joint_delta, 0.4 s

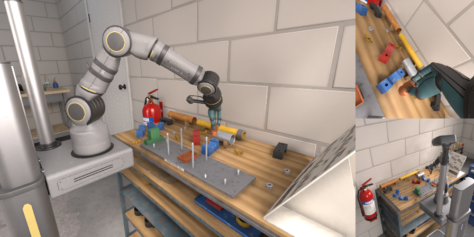R joints 50 28 9 94 41 46 -88, 471 -253 153, 0 -1 -100, 95 32 0, 1, tips 13 31 104, 18 45 105, 3 43 105. Torso joints 575. Base. Camera -130 -712 411, 63 72 -28, 75 -66 -4

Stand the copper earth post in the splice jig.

R601579494389470667338499t500516494i499492496m501494497
